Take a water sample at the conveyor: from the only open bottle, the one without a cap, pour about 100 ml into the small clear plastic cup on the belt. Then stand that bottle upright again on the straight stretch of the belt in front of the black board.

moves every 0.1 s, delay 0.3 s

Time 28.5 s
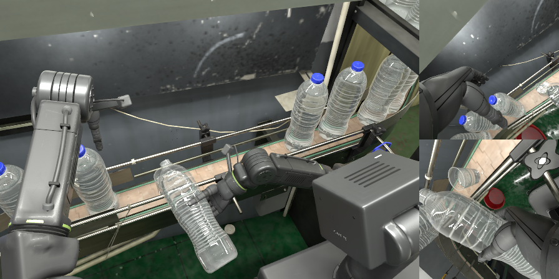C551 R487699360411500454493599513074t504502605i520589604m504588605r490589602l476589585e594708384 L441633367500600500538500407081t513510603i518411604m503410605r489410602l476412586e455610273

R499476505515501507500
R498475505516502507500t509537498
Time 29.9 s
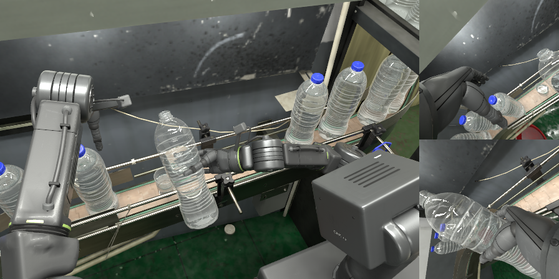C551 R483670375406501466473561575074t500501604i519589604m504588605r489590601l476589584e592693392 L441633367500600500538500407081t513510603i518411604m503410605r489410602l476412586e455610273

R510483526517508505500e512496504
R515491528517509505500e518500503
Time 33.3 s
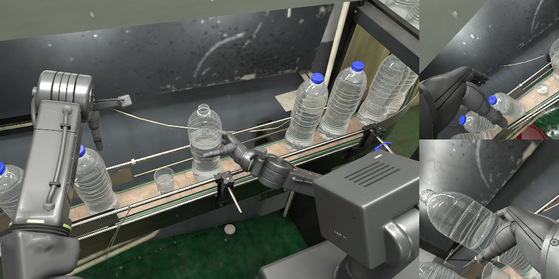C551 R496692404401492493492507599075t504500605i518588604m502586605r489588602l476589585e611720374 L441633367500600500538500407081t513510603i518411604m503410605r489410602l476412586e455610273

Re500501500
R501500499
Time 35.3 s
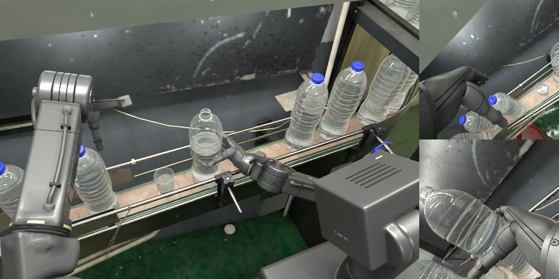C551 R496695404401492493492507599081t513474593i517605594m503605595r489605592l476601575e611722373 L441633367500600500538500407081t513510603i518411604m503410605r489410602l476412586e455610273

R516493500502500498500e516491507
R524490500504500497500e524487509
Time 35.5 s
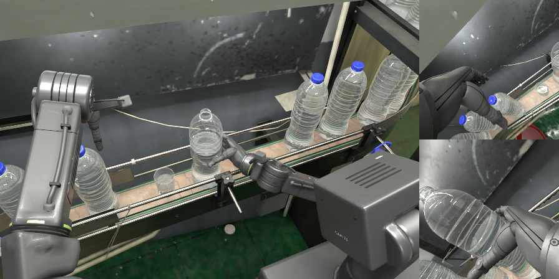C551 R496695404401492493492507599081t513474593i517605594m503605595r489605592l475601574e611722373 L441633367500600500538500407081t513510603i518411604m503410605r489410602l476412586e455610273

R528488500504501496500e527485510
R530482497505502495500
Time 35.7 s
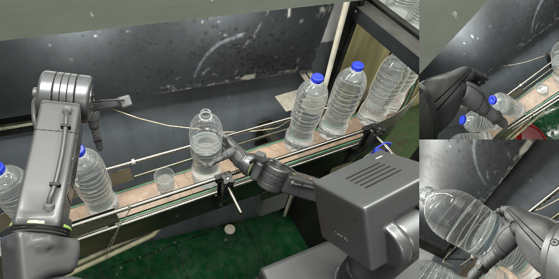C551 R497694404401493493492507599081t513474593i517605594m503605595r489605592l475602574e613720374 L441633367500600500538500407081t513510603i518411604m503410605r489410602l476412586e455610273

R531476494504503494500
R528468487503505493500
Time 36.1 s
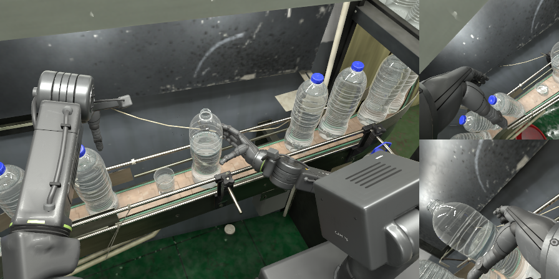C551 R507690404400499494494502600081t513474593i517605594m503605595r489605592l475602574e623715378 L442633367500600500538500407081t513510603i518411604m503410605r489410602l476412586e455610273

R516464479500508493500e490479517
R513467482500508494500
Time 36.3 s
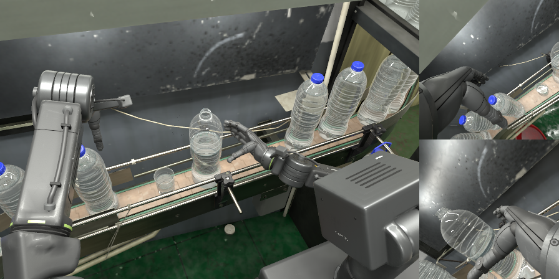C551 R512684402400503498498501600081t513474593i517605594m503605595r489605592l475602574e625711380 L442633367500600500538500407081t513510603i518411604m503410605r489410602l476412586e455610273

R511472484500506495500
R508482490500504497500
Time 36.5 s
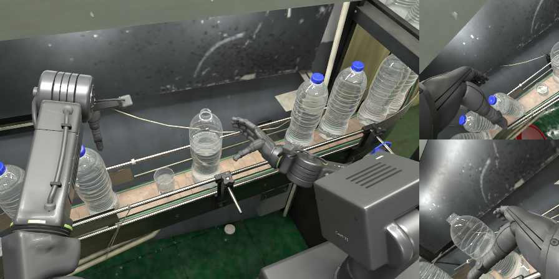C551 R515678399400508503503500600081t513474593i517605594m503605595r489605592l475602574e624707383 L442633367500600500538500407081t513510603i518411604m503410605r489410602l476412586e455610273

R504491494
hold
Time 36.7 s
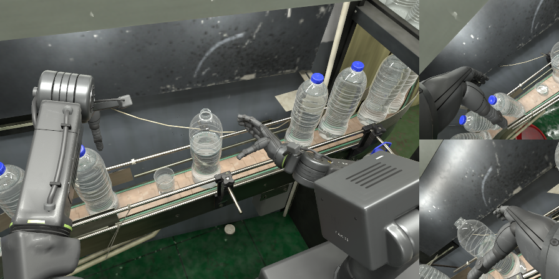C551 R518672396401512508508500600081t513474593i517605594m503605595r489605592l475602574e621704385 L442633367500600500538500407081t513510603i518411604m503410605r489410602l476412586e455610273

hold
hold
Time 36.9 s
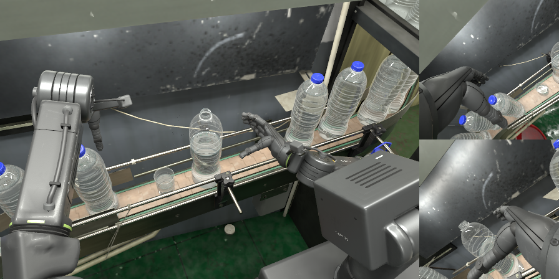C551 R519669394401514510510500599081t513474593i517605594m503605595r489605592l475602574e620703386 L442633367500600500538500407081t513510603i518411604m503410605r489410602l476412586e455610273

hold
hold
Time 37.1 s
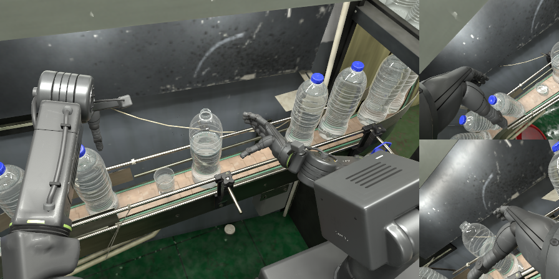C551 R519669394401514510510500599081t513474593i517605594m503605595r489605592l475602574e619703386 L442633367500600500538500407081t513510603i518411604m503410605r489410602l476412586e455610273

R501500500
hold
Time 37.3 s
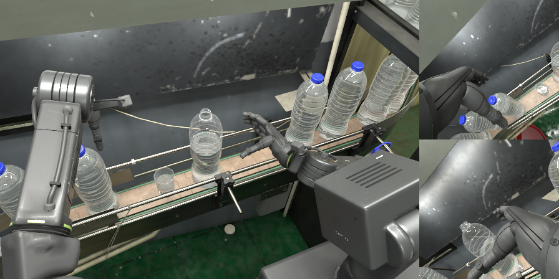C551 R519669394401514510510500599081t513474593i517605594m503605595r489605592l475602574e619703386 L442633367500600500538500407081t513510603i518411604m503410605r489410602l476412586e455610273

hold
hold
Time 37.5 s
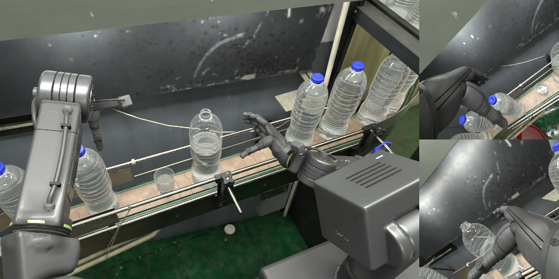C551 R519669394401514510510500599081t513474593i517605594m503605595r489605592l475602574e620703386 L442633367500600500538500407081t513510603i518411604m503410605r489410602l476412586e455610273

hold
hold
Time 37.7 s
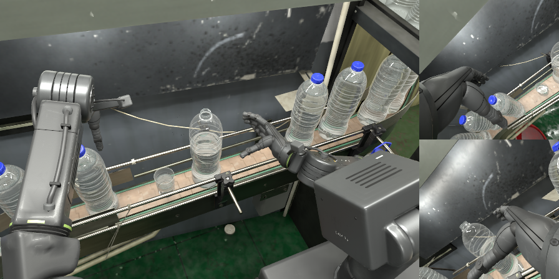C551 R519669394401514510510500599081t513474593i517605594m503605595r489605592l475602574e620703386 L442633367500600500538500407081t513510603i518411604m503410605r489410602l476412586e455610273

hold
hold
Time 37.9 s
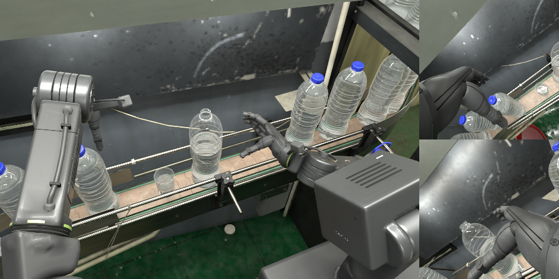C551 R519669394401514510510500599081t513474593i517605594m503605595r489605592l475602574e620703386 L442633367500600500538500407081t513510603i518411604m503410605r489410602l476412586e455610273

hold
hold
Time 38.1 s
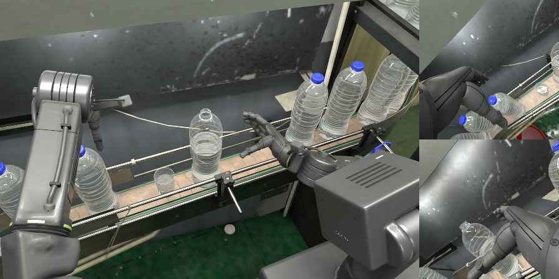C551 R519669394401514510510500599081t513474593i517605594m503605595r489605592l475602574e620703386 L442633367500600500538500407081t513510603i518411604m503410605r489410602l476412586e455610273

hold
hold
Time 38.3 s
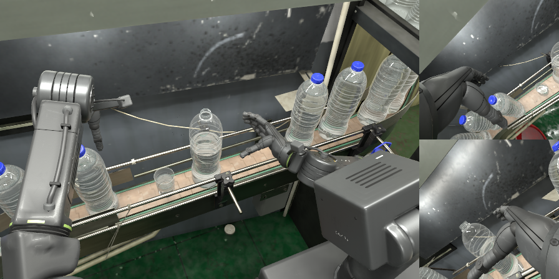C551 R519669394401514510510500599081t513474593i517605594m503605595r489605592l475602574e620703386 L442633367500600500538500407081t513510603i518411604m503410605r489410602l476412586e455610273

hold
hold
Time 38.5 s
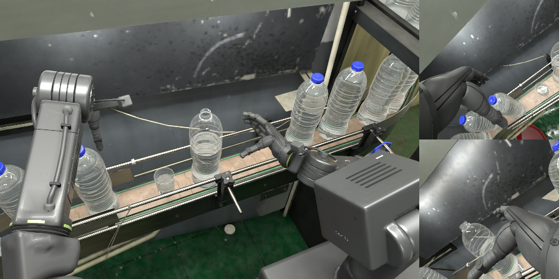C551 R519669394401514510510500599081t513474593i517605594m503605595r489605592l475602574e620703386 L442633367500600500538500407081t513510603i518411604m503410605r489410602l476412586e455610273

hold
hold
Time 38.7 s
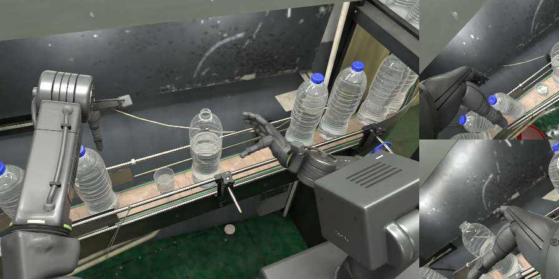C551 R519669394401514510510500599081t513474593i517605594m503605595r489605592l475602574e620703386 L442633367500600500538500407081t513510603i518411604m503410605r489410602l476412586e455610273

hold
hold
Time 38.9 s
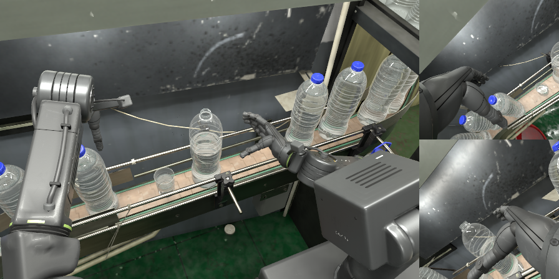C551 R519669394401514510510500599081t513474593i517605594m503605595r489605592l475602574e620703386 L442633367500600500538500407081t513510603i518411604m503410605r489410602l476412586e455610273

hold
hold
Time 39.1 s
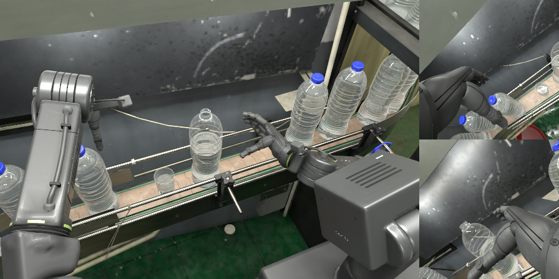C551 R519669394401514510510500599081t513474593i517605594m503605595r489605592l475602574e620703386 L442633367500600500538500407081t513510603i518411604m503410605r489410602l476412586e455610273

done
